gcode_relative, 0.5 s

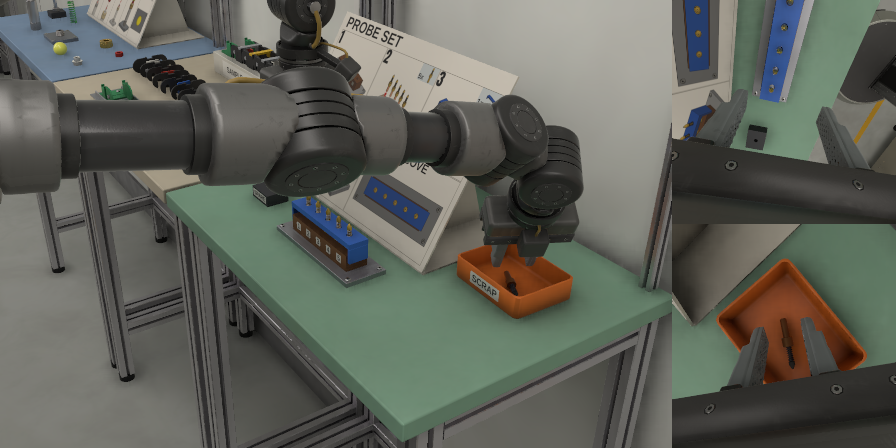R 769 -114 50, 15 48 -87, 96 -28 1, 34. L 541 93 159, 0 0 -100, -97 -25 0, 70. Base. Camera 245 -934 620, 28 83 -48, 95 -32 -1

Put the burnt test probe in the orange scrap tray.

T1 G91 G1 X-5.6 Y-16.2 Z87.2 A-0.1 B0.3 C-0.1 S72.0
